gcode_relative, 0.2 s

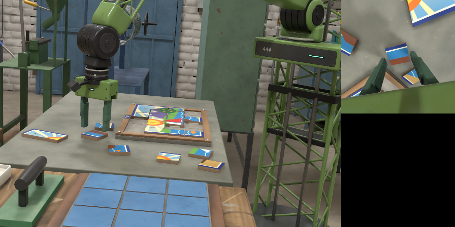R 998 -119 16, -1 0 -100, 27 -96 0, 60. Base. Camera 1869 878 391, -75 -62 -24, -65 75 8

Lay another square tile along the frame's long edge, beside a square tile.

G91 G1 X0.1 Y-0.1 Z-8.0 A0.0 B0.0 C0.0 S68.0
